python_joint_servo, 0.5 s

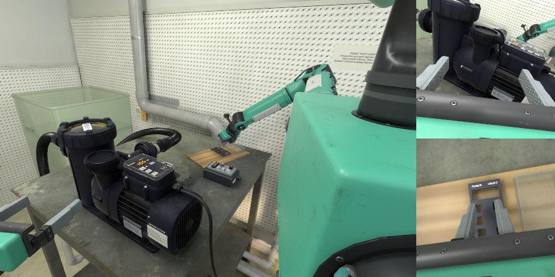R joints 37 107 -74 103 -122 27 61, 409 -746 58, 47 -32 -82, -56 -83 1, 28. L joints 27 19 -13 107 -84 69 -41, 579 65 241, 14 -99 -7, -98 -15 10, 110. Torso joints 721. Base. Camera 197 288 534, 25 -89 -39, -96 -29 5
right.servo_j([0.640, 1.870, -1.284, 1.805, -2.126, 0.480, 1.063])
right.gripper.move(0.028)
left.servo_j([0.479, 0.332, -0.221, 1.870, -1.462, 1.211, -0.721])
left.gripper.move(0.110)
torso.move(0.721)
base.move(0.000, 0.000, 0.000)

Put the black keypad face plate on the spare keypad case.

right.servo_j([0.642, 1.867, -1.291, 1.805, -2.135, 0.479, 1.080])
right.gripper.move(0.068)
